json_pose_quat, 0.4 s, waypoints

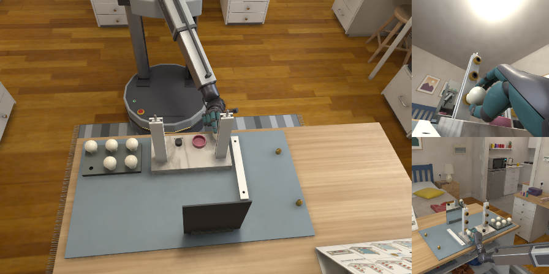R 802 265 93, 100 4 -8, 9 -29 95, 37, tips 15 17 122, 24 69 123, 6 69 123, -8 29 65, -17 31 57. Base. Camera 1414 148 973, -56 6 -83, 4 100 5
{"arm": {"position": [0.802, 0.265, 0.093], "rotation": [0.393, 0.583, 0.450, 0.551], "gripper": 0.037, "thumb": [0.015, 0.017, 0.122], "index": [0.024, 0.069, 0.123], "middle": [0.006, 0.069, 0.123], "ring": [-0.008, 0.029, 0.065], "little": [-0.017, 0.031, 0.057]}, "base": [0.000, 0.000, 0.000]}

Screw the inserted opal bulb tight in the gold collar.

{"arm": {"position": [0.803, 0.263, 0.091], "rotation": [0.111, 0.709, 0.188, 0.671], "gripper": 0.022, "thumb": [0.018, 0.041, 0.116], "index": [0.022, 0.058, 0.121], "middle": [0.005, 0.057, 0.119], "ring": [-0.008, 0.029, 0.063], "little": [-0.017, 0.031, 0.058]}}
